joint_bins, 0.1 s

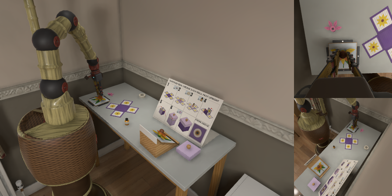R joints -66 6 59 79 -8 32 48, 268 491 70, 10 4 -99, 43 -90 1, 25. Torso joints 245. Base. Camera 233 -1002 813, 24 84 -48, 96 -27 1

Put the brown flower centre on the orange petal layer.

128 130 127 127 131 130 125 29 128 128 128 128
